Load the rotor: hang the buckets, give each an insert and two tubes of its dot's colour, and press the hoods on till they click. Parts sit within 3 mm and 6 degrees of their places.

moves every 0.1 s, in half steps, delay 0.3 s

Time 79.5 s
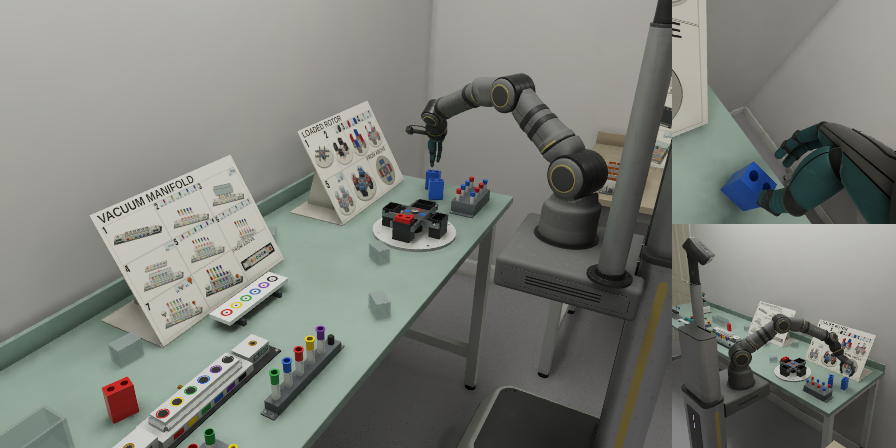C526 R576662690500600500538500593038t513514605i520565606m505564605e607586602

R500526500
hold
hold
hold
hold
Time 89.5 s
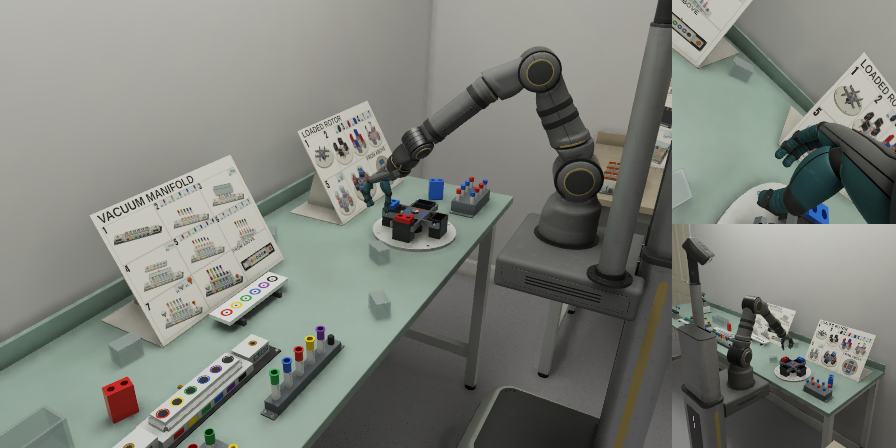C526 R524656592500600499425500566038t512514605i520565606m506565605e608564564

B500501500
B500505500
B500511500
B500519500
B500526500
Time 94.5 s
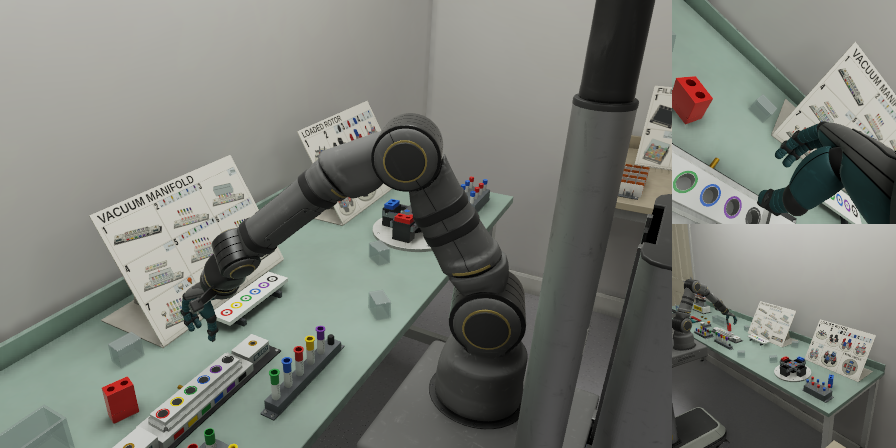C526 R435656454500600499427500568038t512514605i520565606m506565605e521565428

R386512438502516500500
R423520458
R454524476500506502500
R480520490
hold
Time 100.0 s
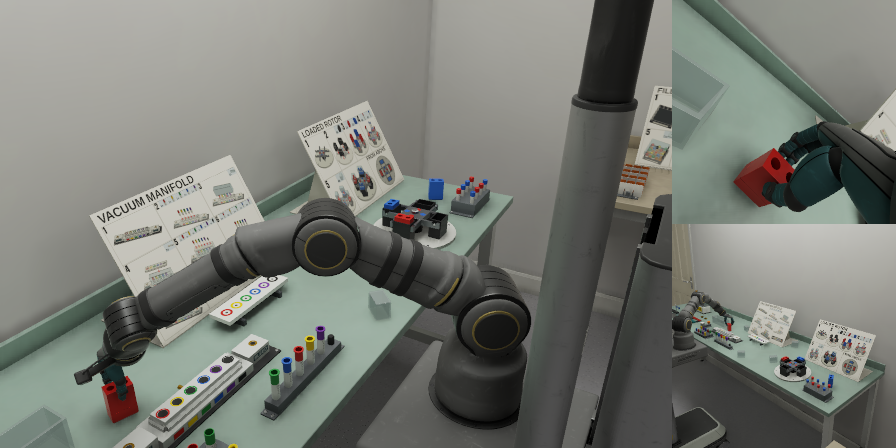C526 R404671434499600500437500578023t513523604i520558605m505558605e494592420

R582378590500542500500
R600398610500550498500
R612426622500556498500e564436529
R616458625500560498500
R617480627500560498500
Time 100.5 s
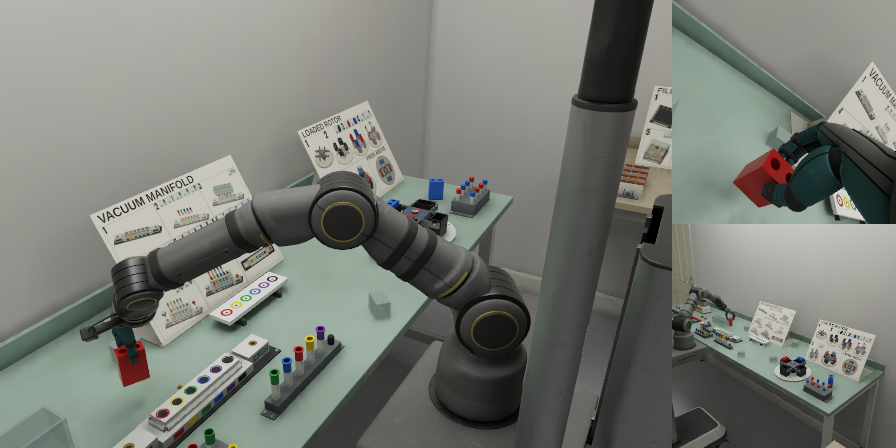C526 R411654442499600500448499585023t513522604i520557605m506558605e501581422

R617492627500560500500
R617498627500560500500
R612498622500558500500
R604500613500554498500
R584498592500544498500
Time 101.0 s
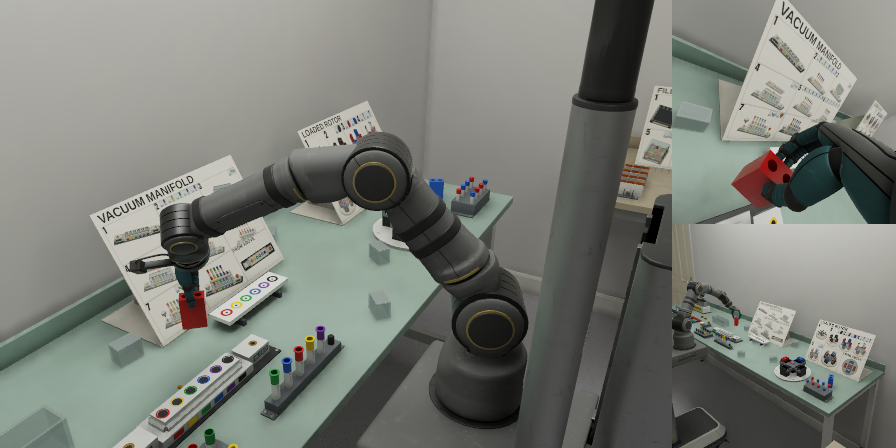C526 R433645467500600500486500599023t513522604i520557605m506558605e513570427

R562500567500532498500
R537498540500518500500
R518498520500508500500
hold
R502500502
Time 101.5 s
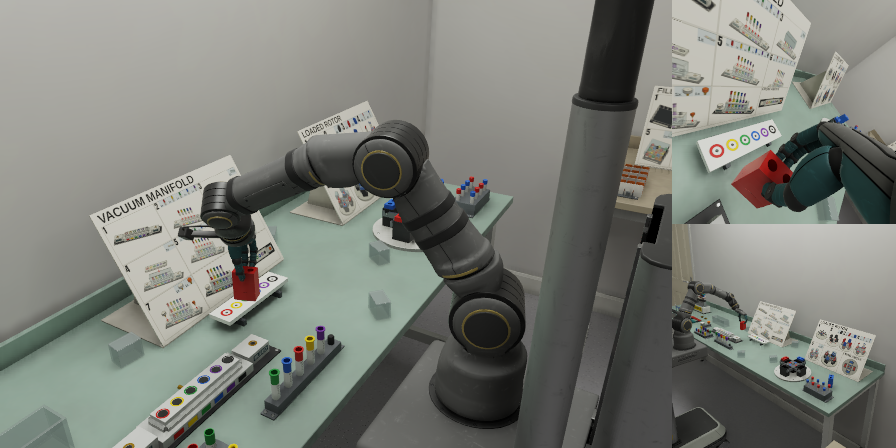C526 R453645488500600500521500598023t513522604i520557605m506558605e517568431

hold
hold
hold
hold
R500500500t500509498i500495499m499495498
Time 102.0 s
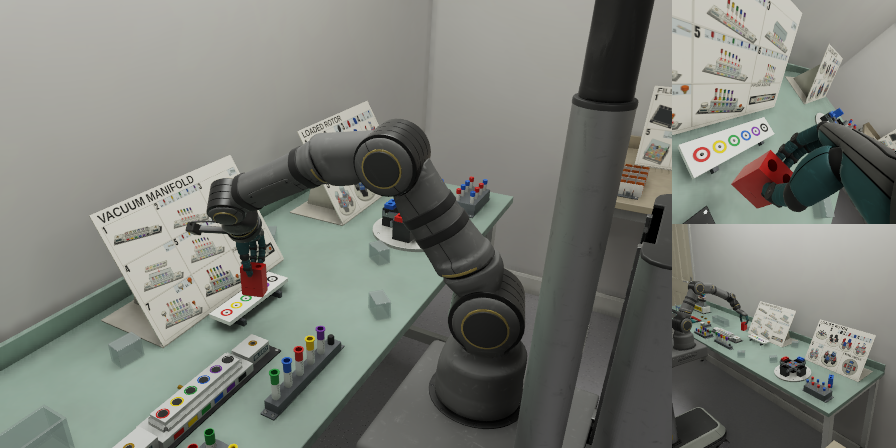C526 R455645490500600500524500597023t513522604i520557605m506558605e517568432

hold
hold
hold
hold
hold
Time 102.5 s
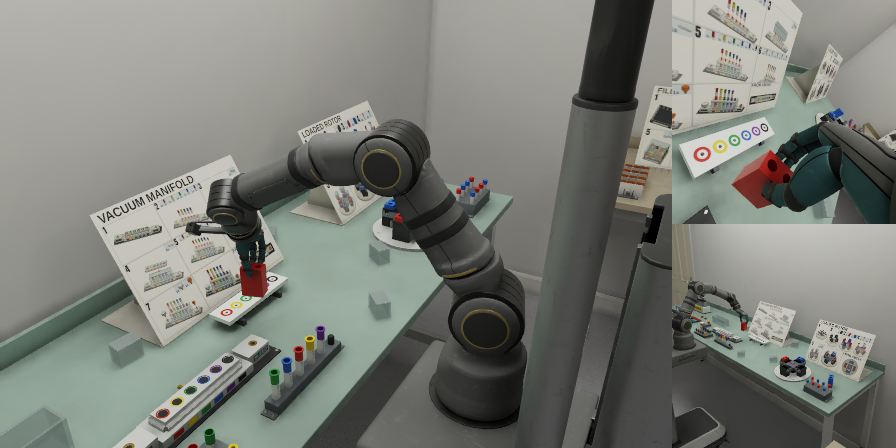C526 R455645490500600500524500597023t513522604i520557605m505557605e517568432

B500499500
B499495500
B497488500
B495480500
B494472500
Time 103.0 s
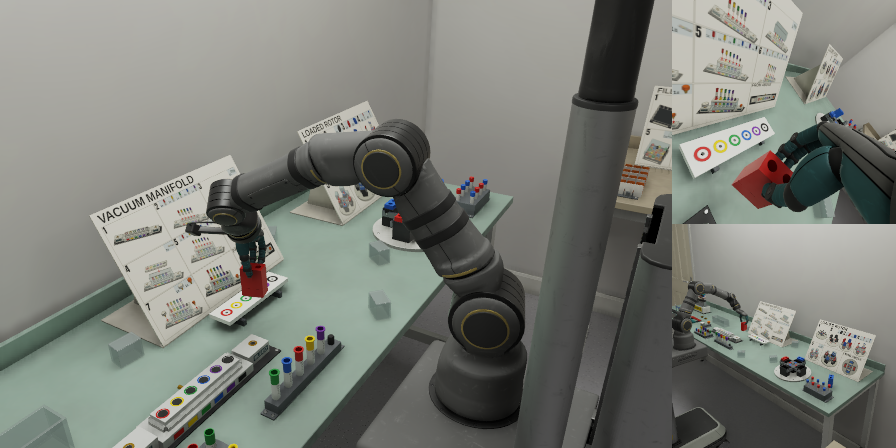C526 R455645490500600500524500597023t512522604i520557605m505557605e517568432

R502498502 B493465500
B491458500
B489452500
B487446500
B487441500
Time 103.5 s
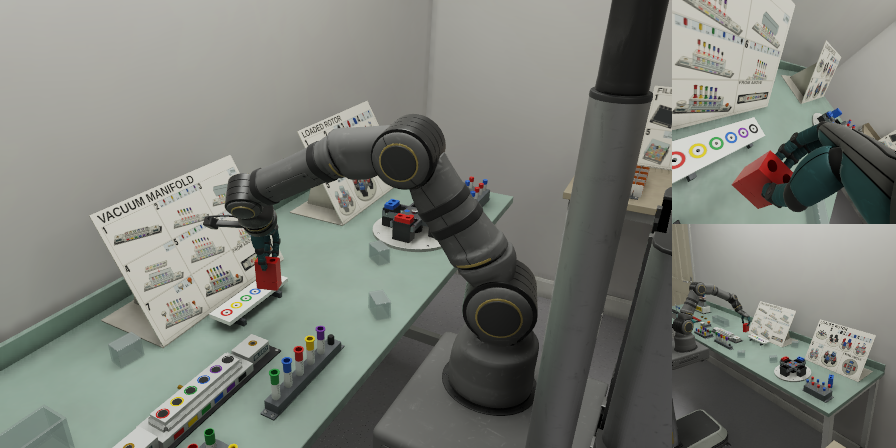C526 R463645498500600500524500597023t512522604i520557605m505557605e525568440

B486436500
B485432500
B484429500
B484427500
B483426500
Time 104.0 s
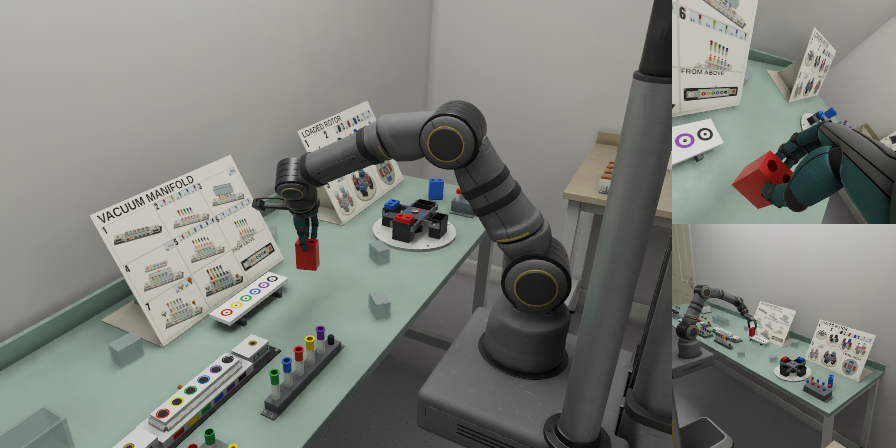C526 R483645519500600500524500597023t512522604i520557605m505557605e545568461

B483426500
B483426500
B484427500
B484428500
B485432500
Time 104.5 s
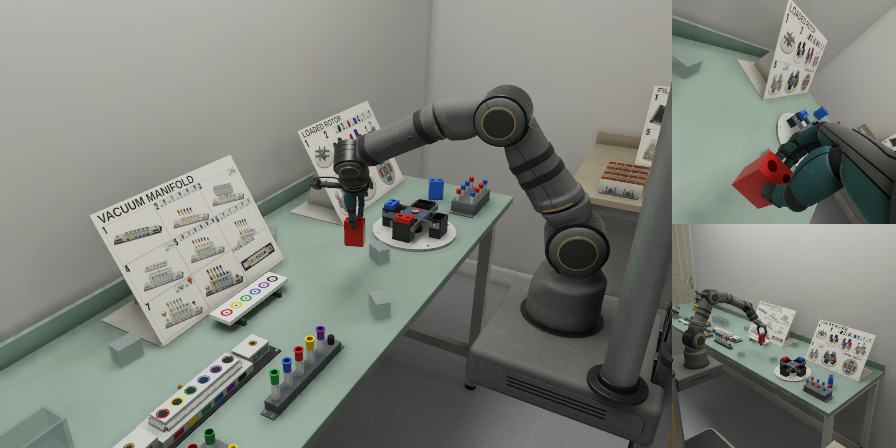C526 R510645546500600500524500597023t512522604i520557605m505557605e572568488

B486435500
B487440500
B488445500
B489451500
B490457500
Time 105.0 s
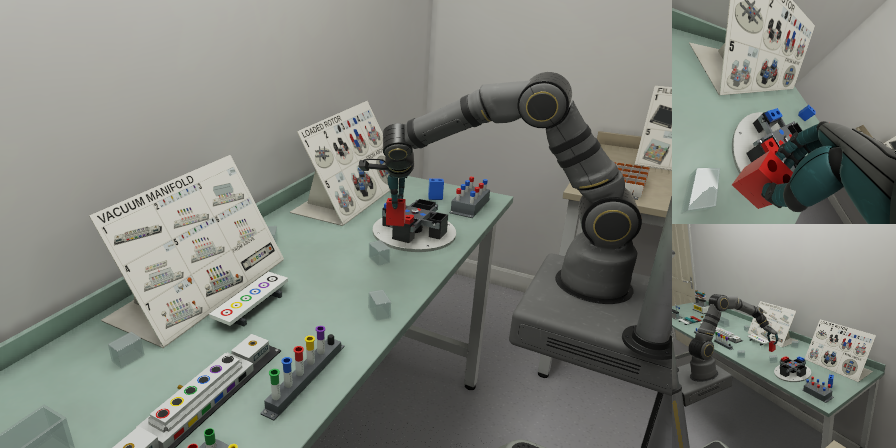C526 R533645570500600500524500597023t512522604i520557605m505557605e597568514

B492464500
B494471500
B495479500
R498500500 B497487500
hold
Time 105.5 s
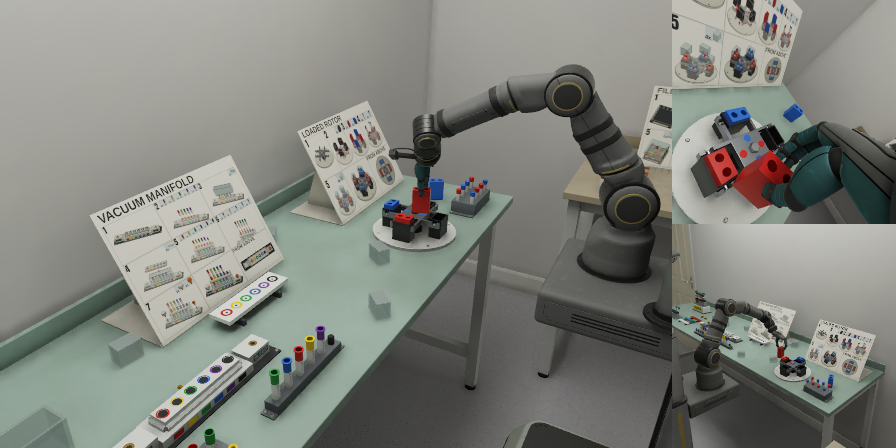C526 R553645591500600500524500597023t512522604i520557605m505557605e615568532

Rt499509498m500496499
hold
hold
hold
hold
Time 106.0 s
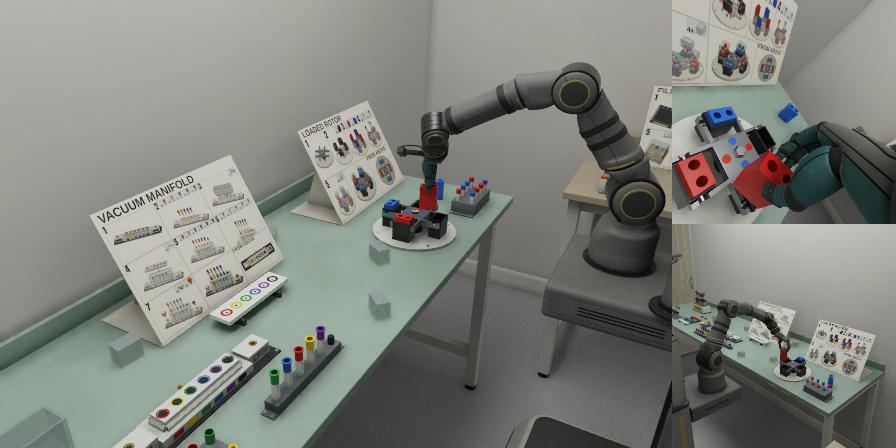C526 R557645595500600500524500597023t512522604i520557605m505557605e619568537

hold
hold
hold
Rt502509498m500495498
hold
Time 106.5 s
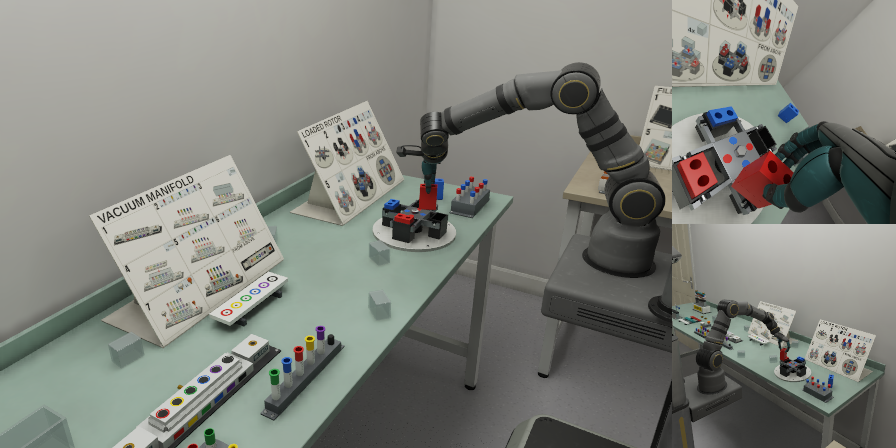C526 R557645595500600500524500597023t511522604i520557605m505558605e619568537

hold
R502500509500502500500
R504500521500506500500
R509500547500514500500
R513498578500522500500
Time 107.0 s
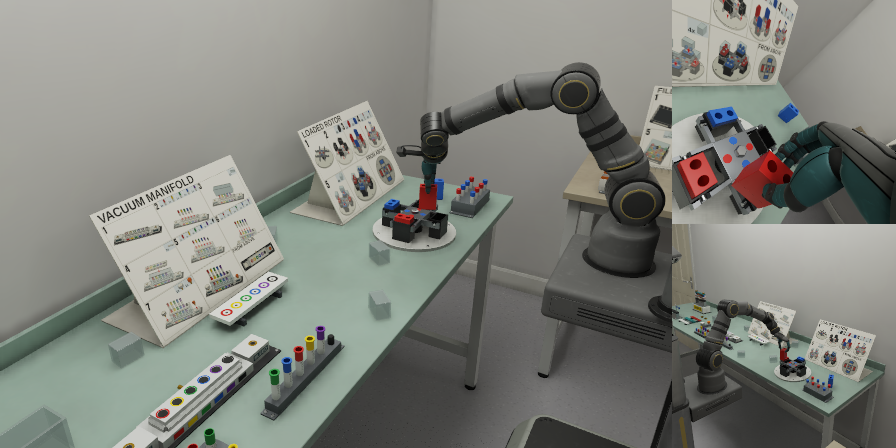C526 R557645595500600500524500597023t512521604i520557605m506557605e619568537

R520500606500532500500
R522500627500538500500
R523510621500536500500
R518520604500530500500
R515530570500520500500
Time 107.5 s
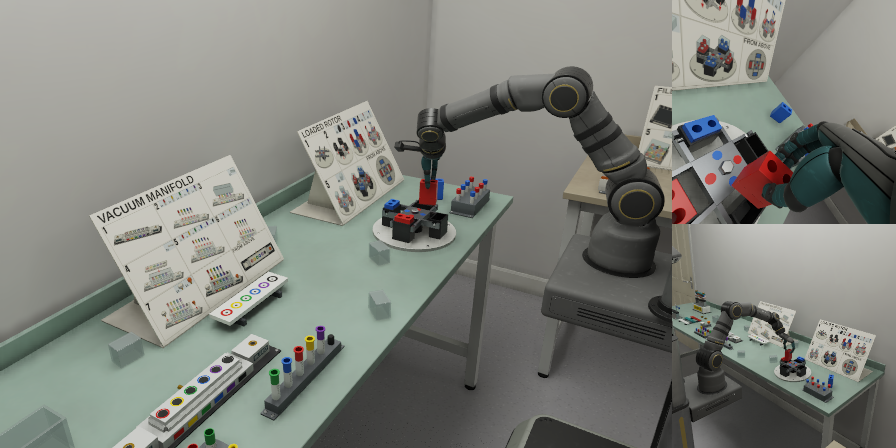C526 R559645605500600500534500594023t512521604i520557605m506557605e615572541

R508532540
R504524519
R501514506
hold
hold
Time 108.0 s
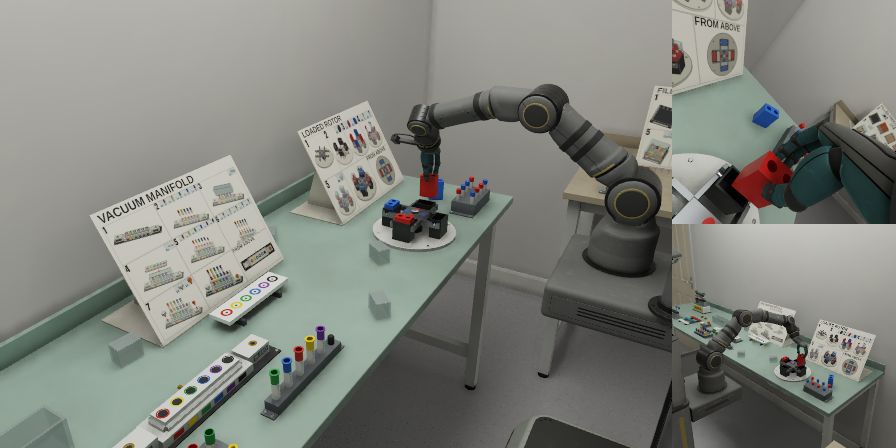C526 R562649624500600500552500585023t512521604i520557605m506557605e609583551

hold
hold
hold
hold
hold
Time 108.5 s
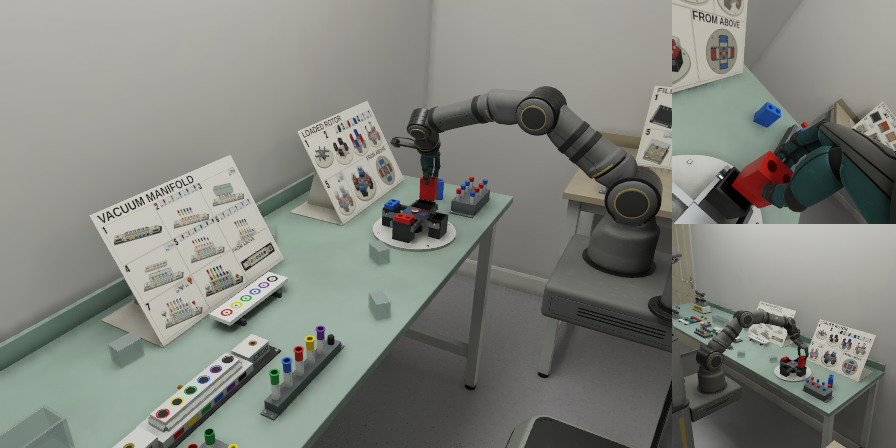C526 R562651625500600500552500585023t512521604i520557605m506557605e609584552

hold
hold
hold
hold
R494504499502504502500
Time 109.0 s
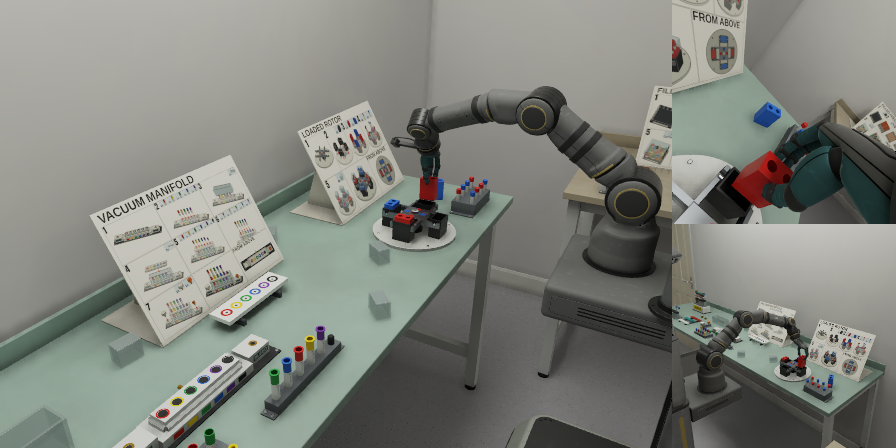C526 R562651625500600500552500585023t512521604i520557605m506557605e609584552

R489512496504506503500
R487524495504506503500
R493536496
R496544499
R500548500
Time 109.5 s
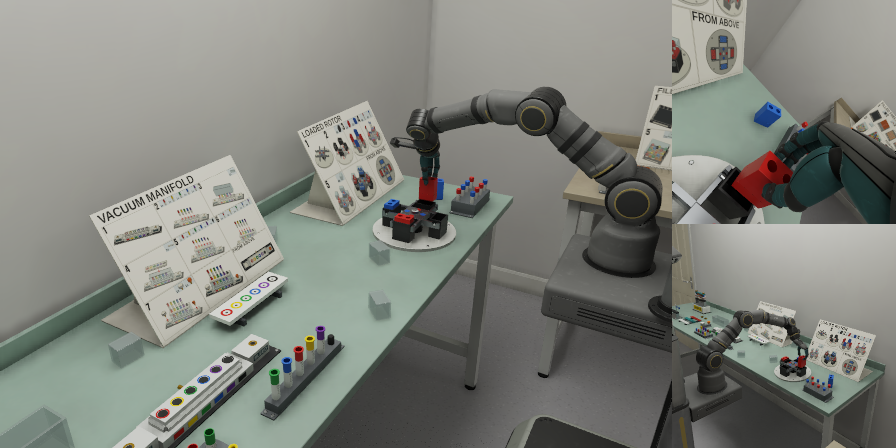C526 R561652625499600501554500584023t512521604i520557605m506557605e608584552

R500550500
R500548500t502510498
R500538500
R502528500
R502514500500500502500
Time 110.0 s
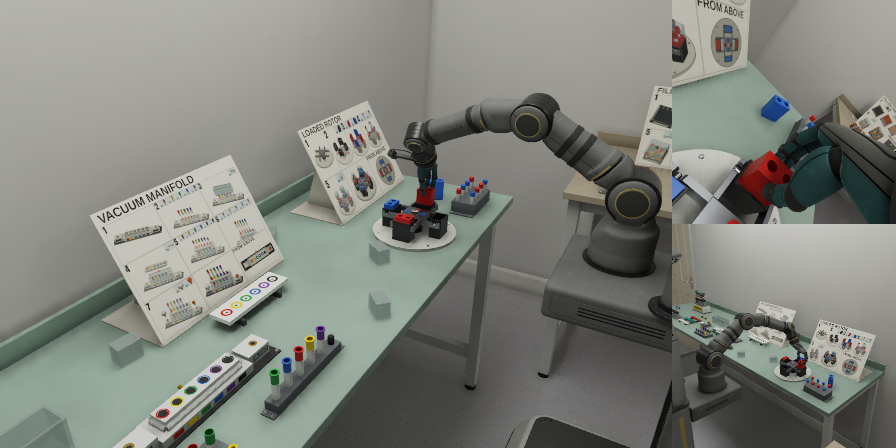C526 R560660624499600502555499584023t512521604i520557605m506557605e606588552

hold
R500502500
hold
hold
hold
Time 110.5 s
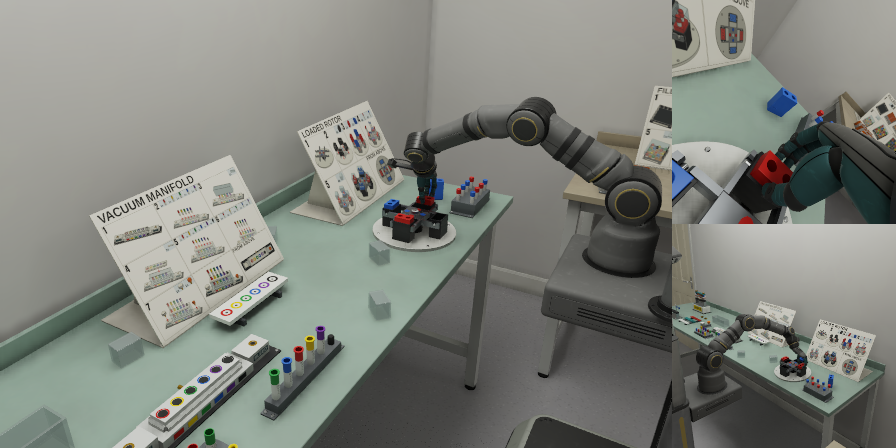C526 R560666624498600502555499584023t513521604i520557605m506557605e604590553

hold
hold
hold
hold
hold
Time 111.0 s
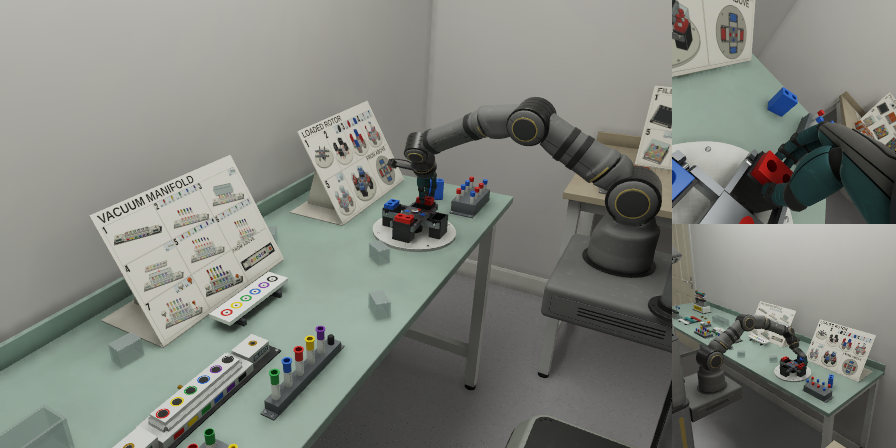C526 R560666624498600502555500584023t513522604i520557605m506557605e604590553

hold
hold
hold
hold
hold
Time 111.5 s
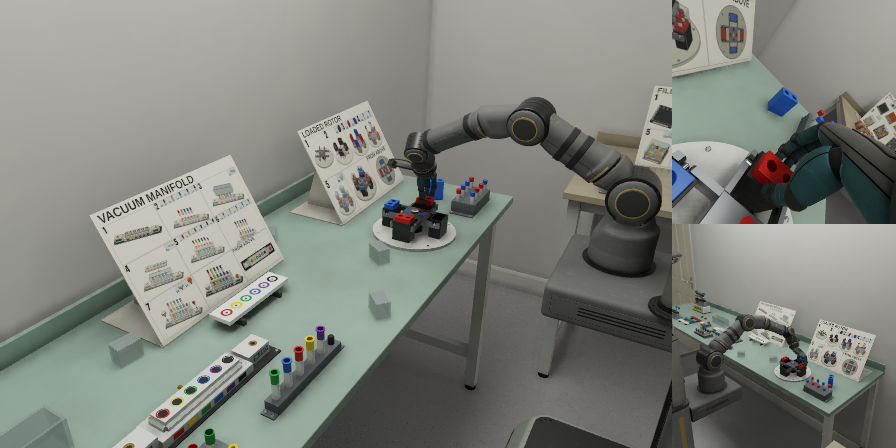C526 R560666624498600502555500584023t513522604i520557605m506557605e604590553

hold
hold
hold
hold
hold
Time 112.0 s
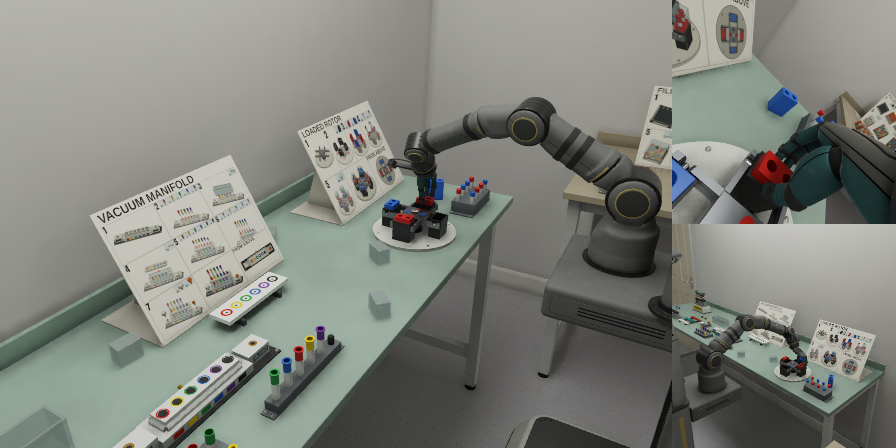C526 R560666624498600502555500584023t513522604i520557605m506557605e604590553

hold
hold
hold
hold
hold
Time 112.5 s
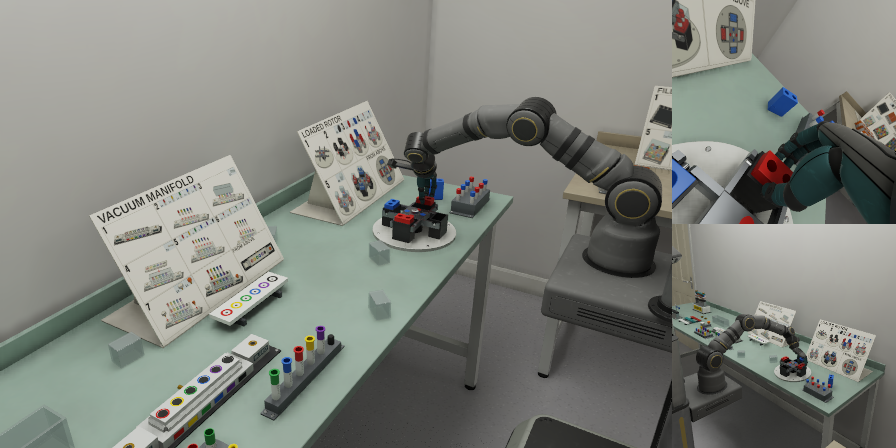C526 R560666624498600502555500584023t513522604i520557605m506557605e604590553

hold
Rt500506499i499497499m500498499
Rt500501500i500499500m500499500
Rt500499500i500501500m500501500
Rt500499500i500502500m500502500
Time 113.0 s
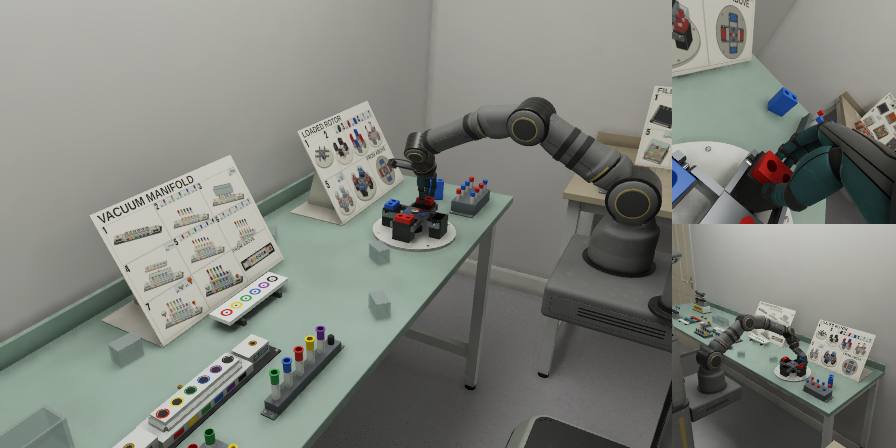C526 R560666624498600502555500584023t513522604i520557605m506557605e604590553

Rt500498500i500502500m500502500
Rt500498500i500503500m500503500
Rt500494500i500506500m500505500
hold
Ri500503500
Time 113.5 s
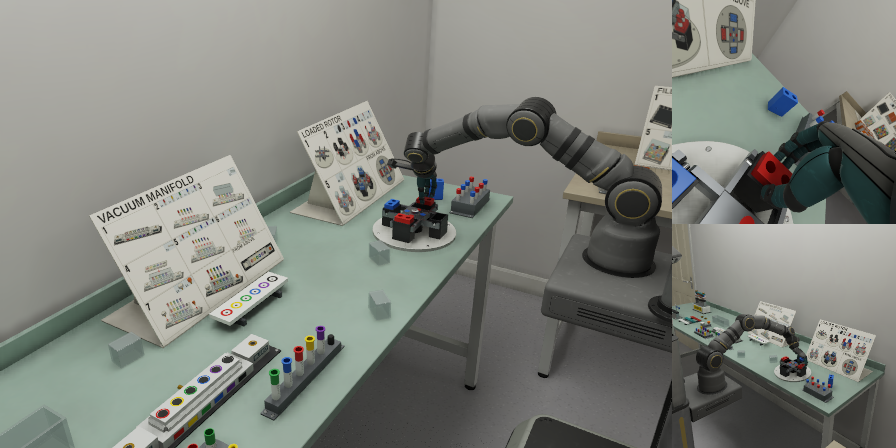C526 R560666624498600502555500584027t512520605i520559605m506560605e604590553

hold
hold
hold
R502494500
R502480500
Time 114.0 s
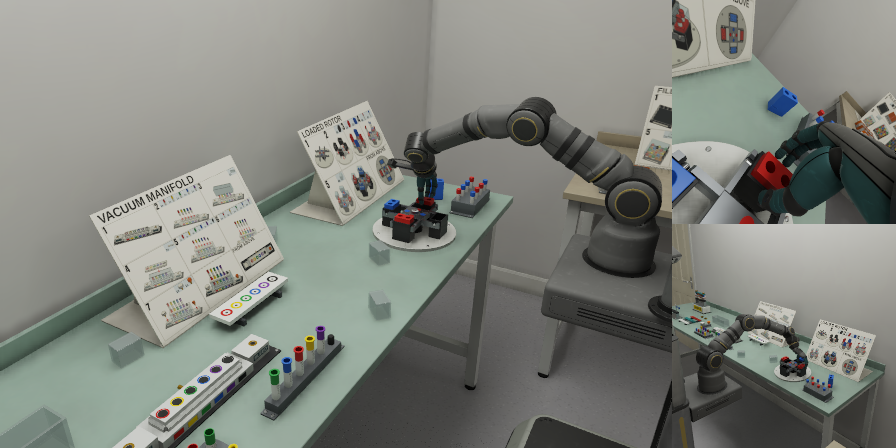C526 R560666624498600502555500584038t512514605i520565606m506564605e604590553

R503464507500498500500
R506450522500490500500
R509446536500482500500
R509460545500478498500
R508478540500480498500
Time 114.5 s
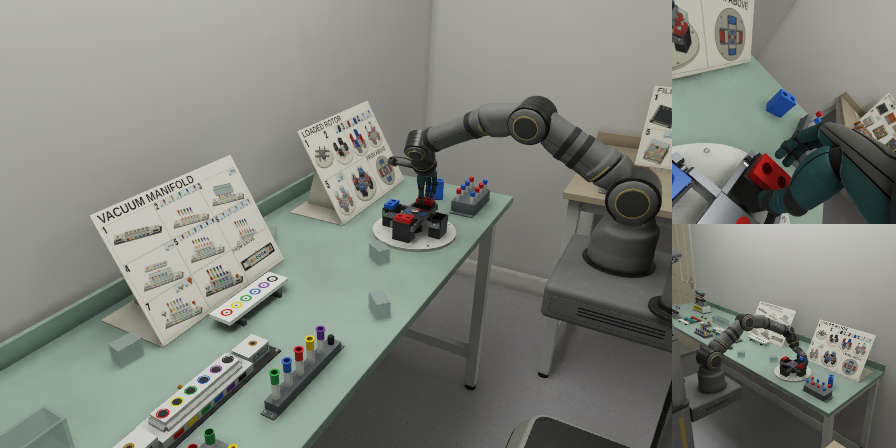C526 R560664624498600502555500584038t512514605i520565606m506564605e605589553

R507492528
R504498513500494500500
hold
hold
hold
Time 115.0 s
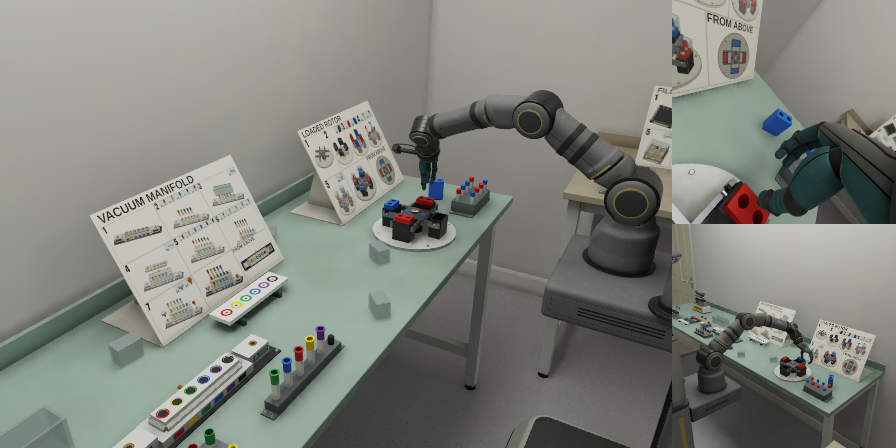C526 R562657631499600501544499590038t512514605i520565606m506564605e608586555

hold
hold
hold
B500491500
B501477500
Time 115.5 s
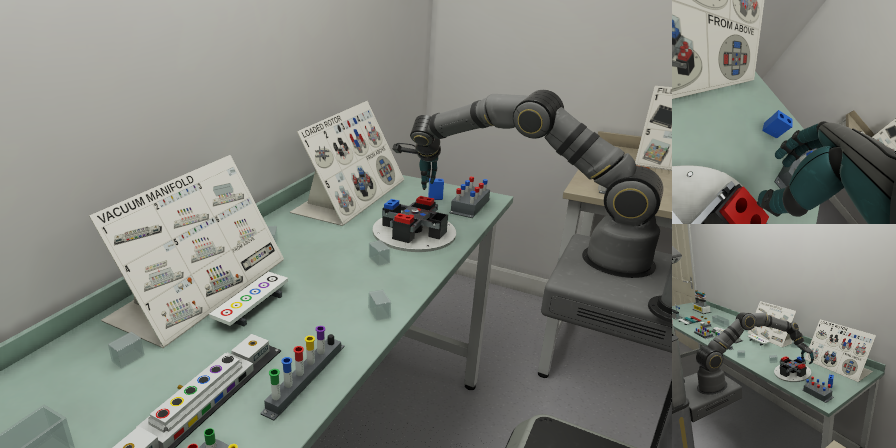C526 R562657632499600502543499590038t512514605i520565606m506564605e608586555

B501462500
B501457500
B501463500
B501478500
hold
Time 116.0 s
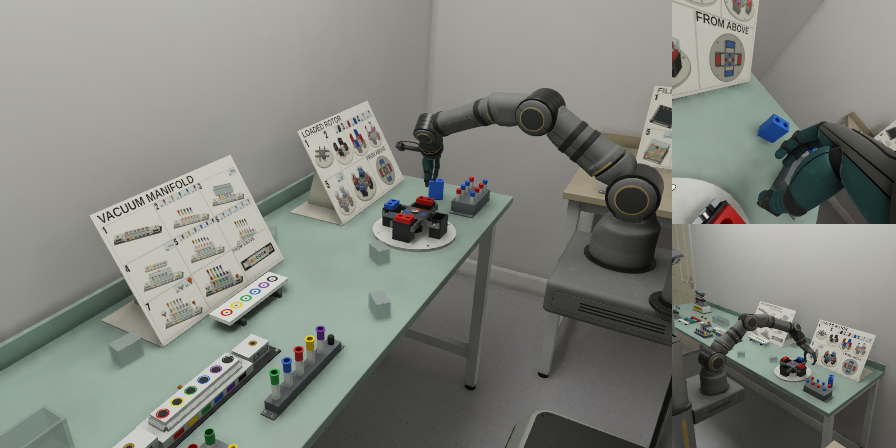C526 R566656639499600502544499590038t512514605i520565606m506564605e612586562

hold
hold
hold
hold
hold
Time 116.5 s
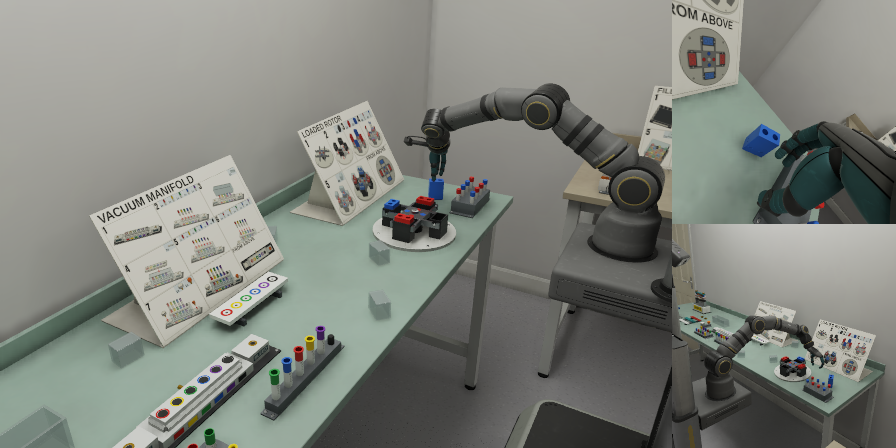C526 R571657648499600502543499590038t512514605i520565606m506565605e617586571

hold
hold
hold
hold
hold
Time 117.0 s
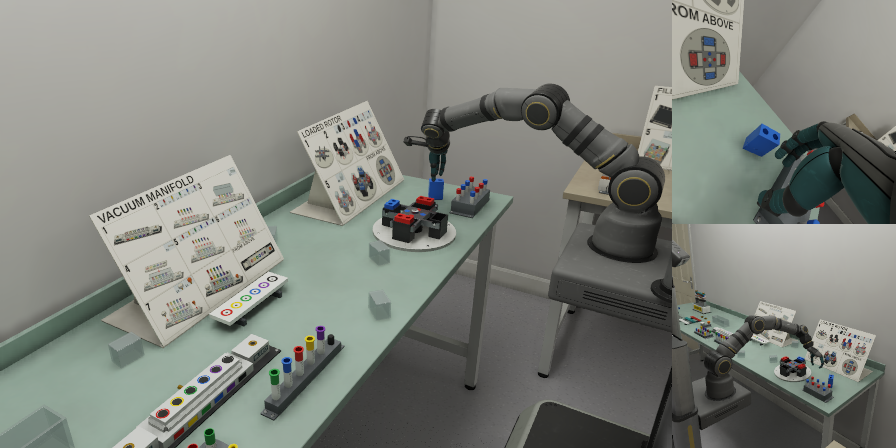C526 R571657648499600502543499590038t512514605i520565606m506565605e617586571

hold
hold
R503500515500492500500
R507500534500484500500
R515500568498466500500
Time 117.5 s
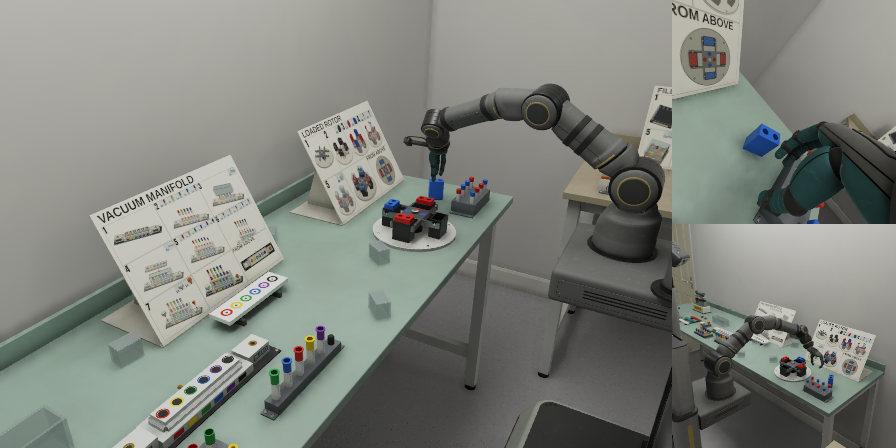C526 R571657648499600502543499590038t512514605i520565606m506565605e617586571

R522500596498452498500
R524504607498444498500
R523508600498448498500
R516516573500462500500
R509522545500478500500
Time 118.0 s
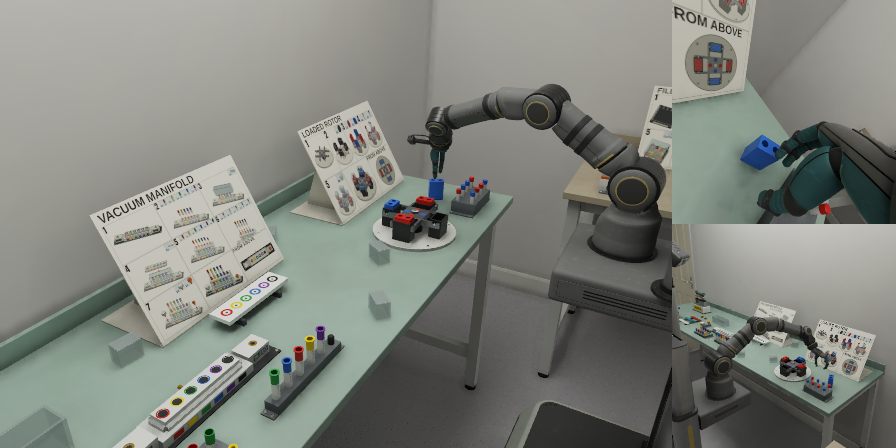C526 R573657656499600500530500596038t512514605i520565606m506565605e620588575

R504518519
hold
hold
R500500500
hold
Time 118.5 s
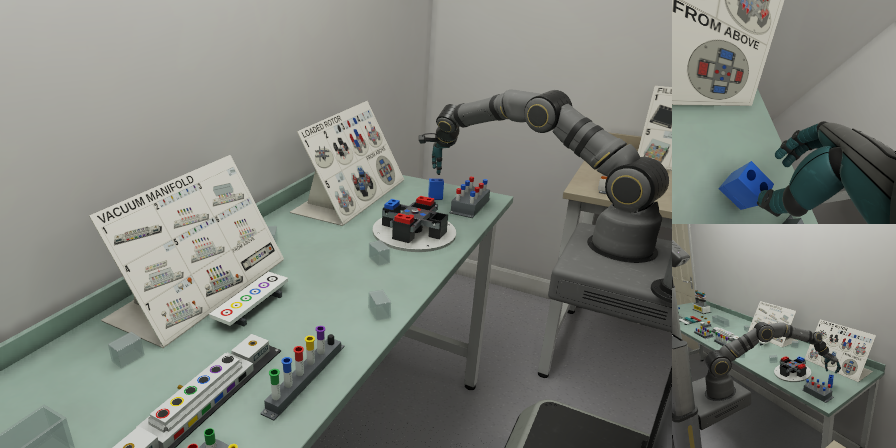C526 R576660670500600500505500600038t512514605i520565606m506565605e624593584

hold
hold
hold
hold
hold
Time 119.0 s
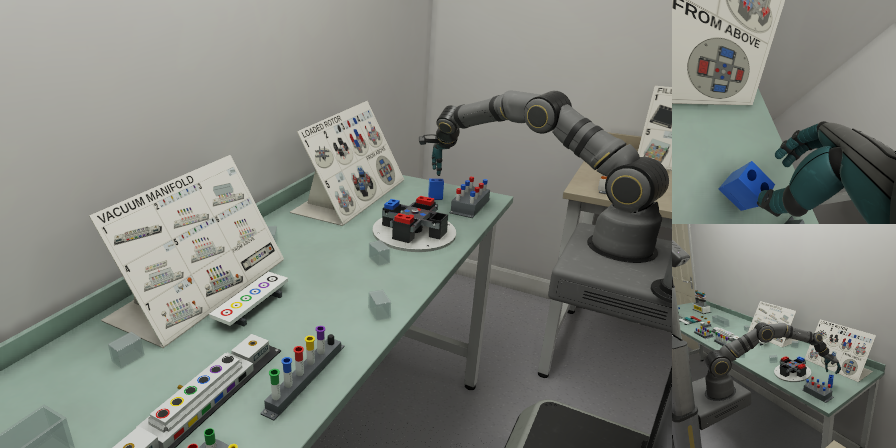C526 R576660670500600500505500600038t512514605i520565606m506565605e624593584

hold
hold
hold
R500504500
R498512500
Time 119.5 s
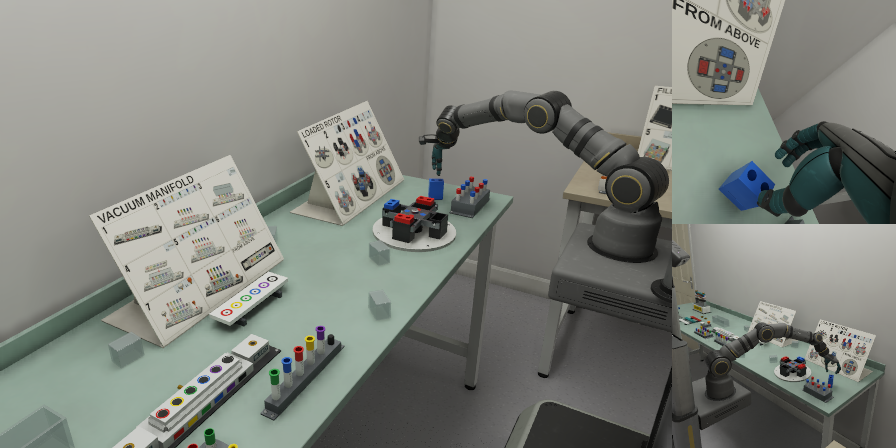C526 R576660670500600500505500600038t512514605i520565606m506565605e624593584

R498526500
R498536500
R500544500
R502544500
R502538500
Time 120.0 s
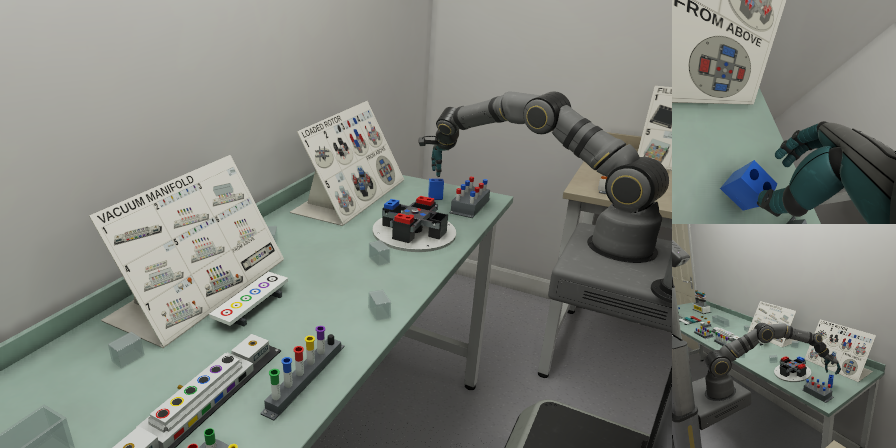C526 R576662670500600500505500600038t512514605i520565606m506565605e624594585

R500528500
R500516500
hold
hold
hold
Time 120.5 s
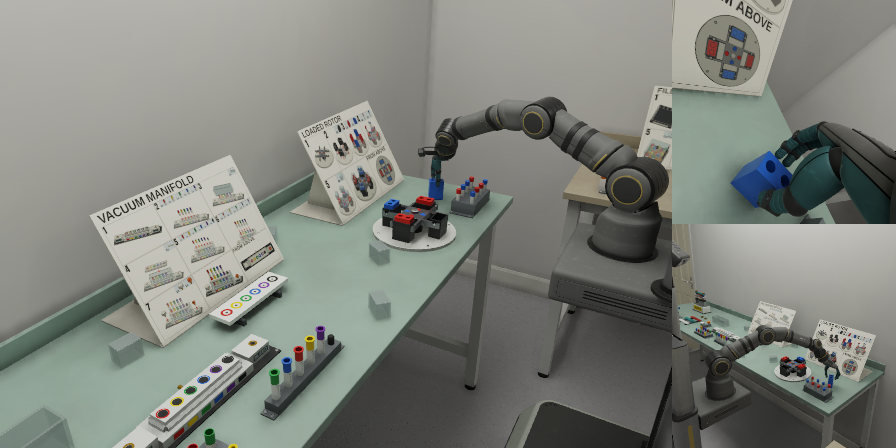C526 R576670670500600500505500600038t512514605i520565606m506565605e622597585

hold
hold
hold
Rt500502500i500499500
Rt500507500i500493500m500494500
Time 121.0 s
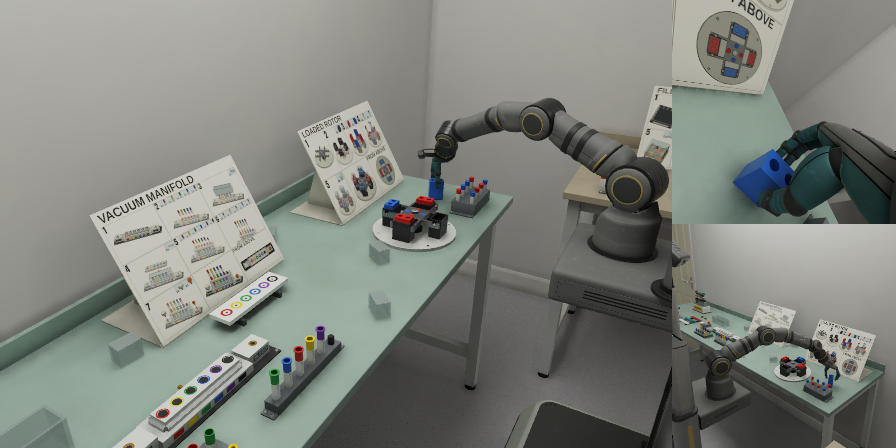C526 R576671670500600500505500600038t512514605i520565606m506565605e622598585

Rt500513500i500488500m500488500
Rt500512500i500487500m500488500
Rt501502499i499498499m499499499
Rt501506498i499498499m499500499
Rt502511497i499497498m499499498
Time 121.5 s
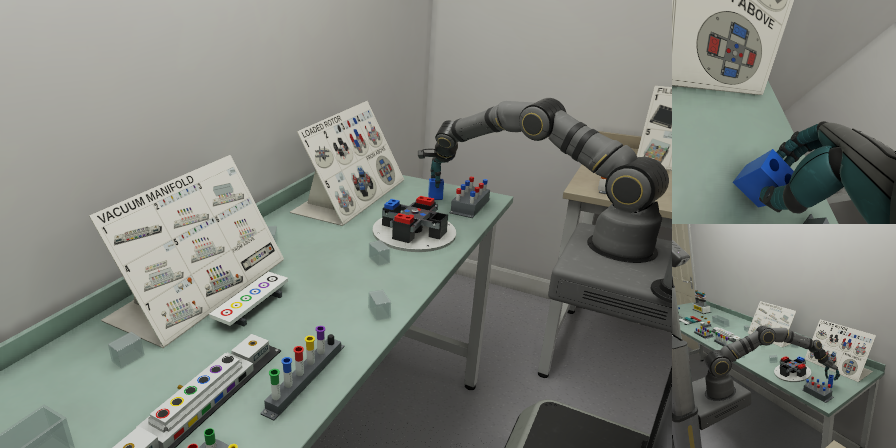C526 R576671670500600500505500600026t512520605i520558606m506559605e622598585

R500490500m500497499
R500474498t501510498i499494499m500495499
R498444479502492500500
R495410454502480500500
R488384416502464502500
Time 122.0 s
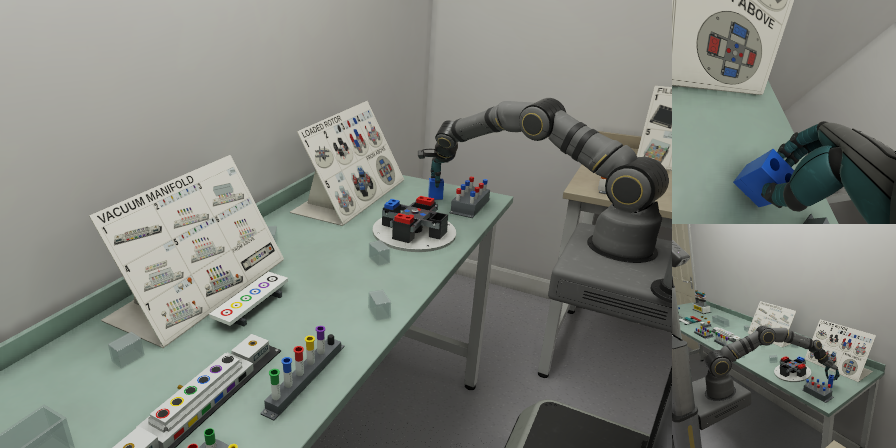C526 R576671670500600500505500600024t513522604i520557605m505558605e622598585

R484374378500448500500
R481390349498436500500
R478418333498428500500
R478452326498424500500
R478476326500422500500
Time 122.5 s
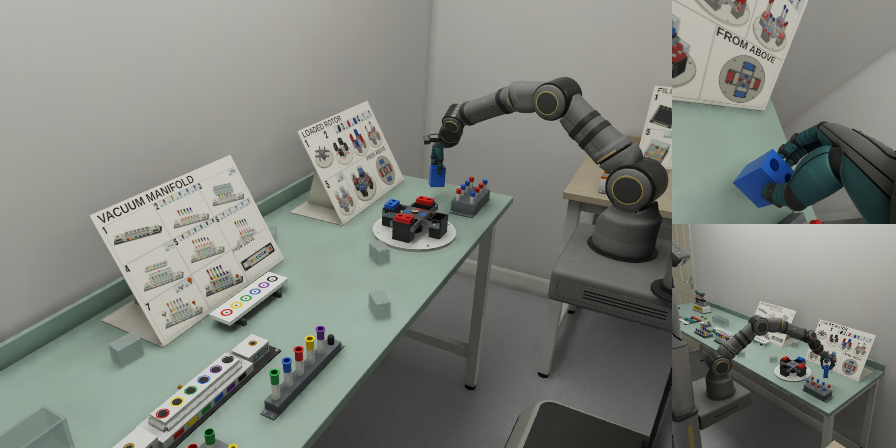C526 R574654660499600501489499599023t513521604i520557606m505557605e628581577

R478492326500424498500
R477500330500426498500
R480516347500434500500
R483534372498444500500
R487546410498460500500
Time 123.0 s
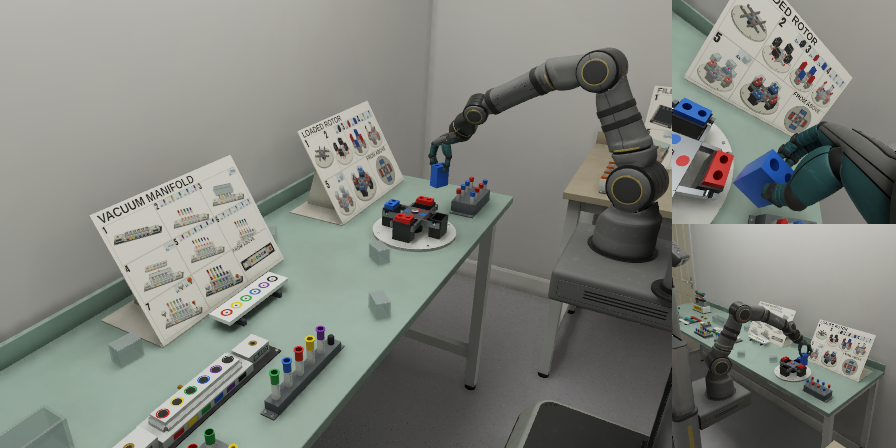C526 R570643625499600501441499581023t513521605i520557606m505557605e643563561

R490546447498476500500
R495534476498488500500t500510497
R498520491
hold
hold
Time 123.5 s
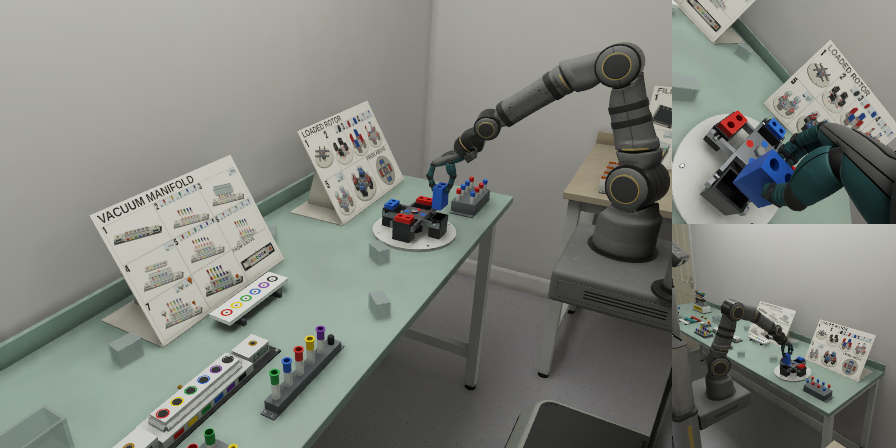C526 R566649601499600501416499554023t513521605i520557606m505557605e648561556

hold
hold
hold
hold
hold
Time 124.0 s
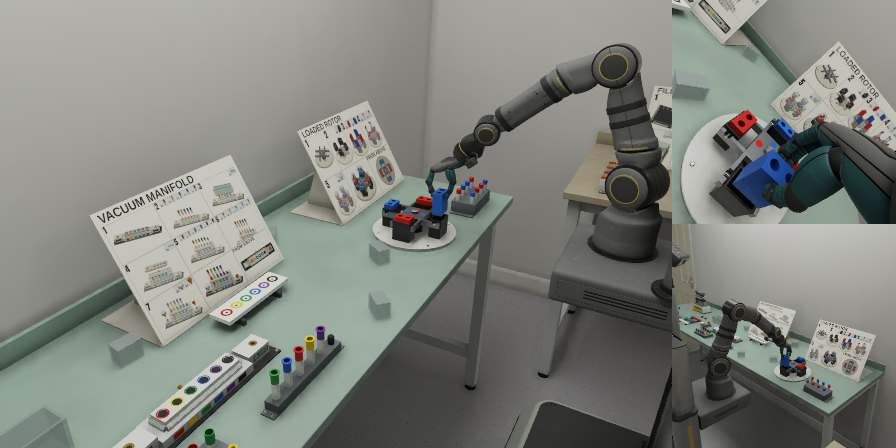C526 R566652600499600500415499552023t512522604i520557606m505557605e647561557

hold
hold
hold
hold
R500504500502502502500
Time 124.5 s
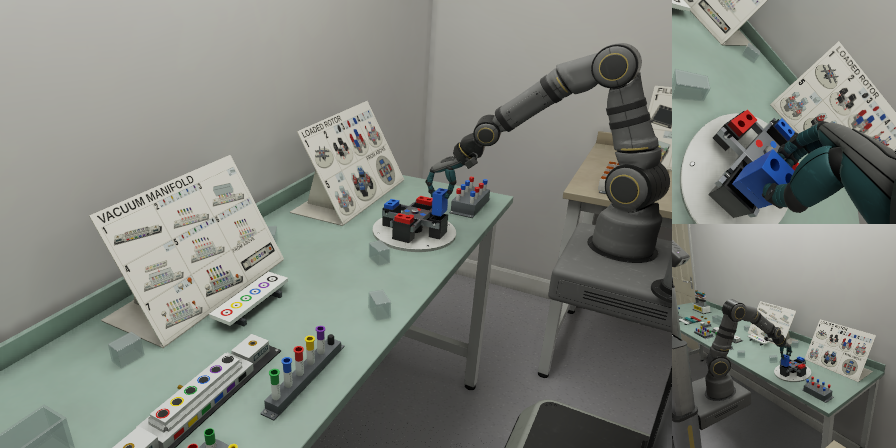C526 R566652600499600500415499552023t512522604i520557606m505557605e647561557

R500510498503502505500
R500522498
R500532500
R500542500
R500546502
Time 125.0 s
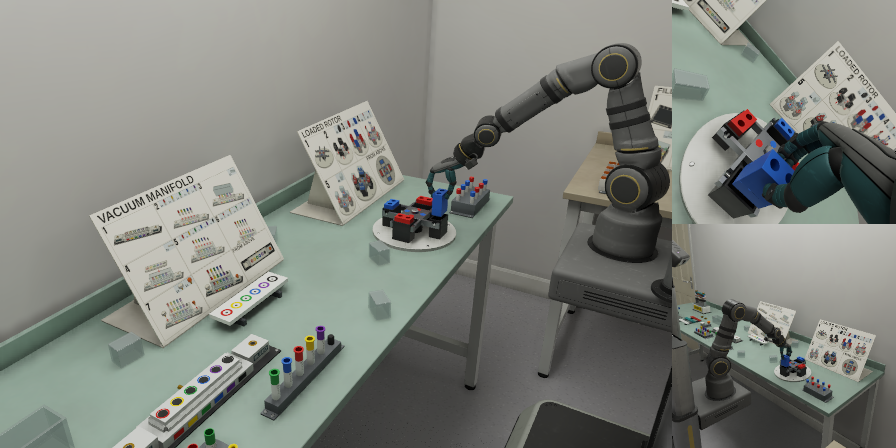C526 R566653600498600501415498553023t512522604i520557606m505557605e647561557

R502546500
R502544502
R500536500
R500526502t500509498
hold
